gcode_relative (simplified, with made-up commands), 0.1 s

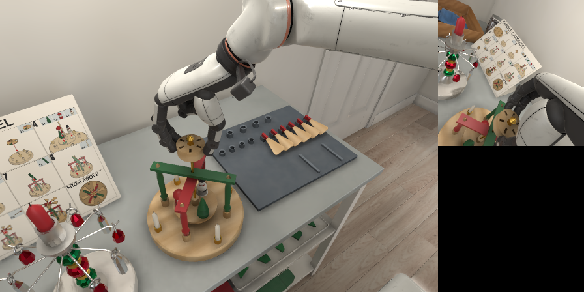R 566 237 262, 0 0 -100, 77 64 0, 51, tips 21 29 177, 34 101 178, 9 101 178, -14 61 80, -31 59 72. Base. Camera 188 417 644, 61 -40 -68, -55 -84 1

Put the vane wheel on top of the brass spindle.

G91 G1 X0.0 Y0.0 Z-3.0 A0.0 B0.0 C0.0 S35.7
